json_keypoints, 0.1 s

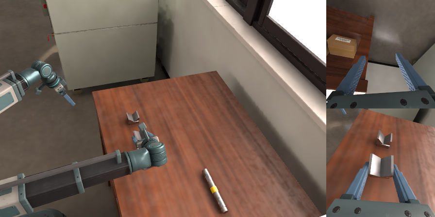R 709 66 903, 0 81 -58, 99 8 10, 50. L 444 458 818, 32 12 -94, -38 93 -1, 72. Camera 511 -632 1816, 26 65 -72, 95 -32 6
{"right": {"points": [709.6, -31.9, 972.8, 674.4, 62.9, 899.4, 743.7, 68.3, 906.4]}, "left": {"points": [405.8, 443.8, 930.8, 426.7, 500.7, 817.5, 461.2, 415.5, 818.4]}}

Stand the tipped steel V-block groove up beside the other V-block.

{"right": {"points": [709.0, -4.0, 967.0, 678.6, 87.8, 890.0, 738.5, 89.6, 891.7]}, "left": {"points": [405.8, 443.7, 930.9, 426.7, 500.6, 817.6, 461.2, 415.4, 818.5]}}
